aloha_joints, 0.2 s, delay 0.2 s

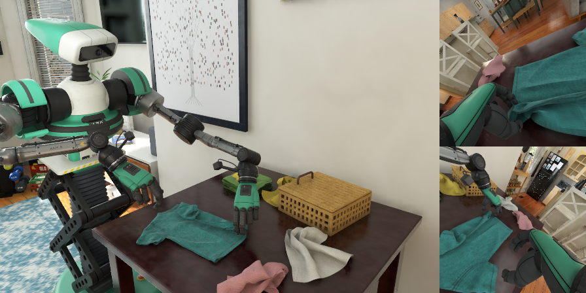R joints 82 53 -82 120 50 -60 62, 503 -74 885, 0 18 -98, 97 26 4, 45, tips 15 17 125, 24 77 125, 6 77 125, -10 40 66, -21 39 59. L joints 67 16 -39 41 69 -65 -54, 678 140 769, 0 0 -100, -52 85 0, 34, tips 15 -22 125, 24 -70 126, 6 -72 125, -10 -41 66, -21 -39 59. Torso joints 210. Camera 1264 -603 1352, -63 71 -32, 75 66 -3
[1.161, 0.273, -0.673, 0.720, 1.205, -1.127, -0.950, 0.35, 0.015, -0.022, 0.125, 0.024, -0.070, 0.126, 0.006, -0.072, 0.125, -0.010, -0.041, 0.066, -0.021, -0.039, 0.059, 1.432, 0.931, -1.425, 2.101, 0.868, -1.046, 1.086, 0.47, 0.015, 0.017, 0.125, 0.024, 0.077, 0.125, 0.006, 0.077, 0.125, -0.010, 0.040, 0.066, -0.021, 0.039, 0.059, 0.210]

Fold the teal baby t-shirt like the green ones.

[1.161, 0.273, -0.673, 0.720, 1.205, -1.127, -0.950, 0.18, 0.015, -0.030, 0.125, 0.024, -0.058, 0.126, 0.006, -0.063, 0.125, -0.010, -0.041, 0.066, -0.021, -0.040, 0.059, 1.432, 0.931, -1.425, 2.101, 0.868, -1.046, 1.086, 0.47, 0.015, 0.017, 0.125, 0.023, 0.077, 0.125, 0.006, 0.078, 0.125, -0.010, 0.040, 0.066, -0.021, 0.039, 0.059, 0.210]
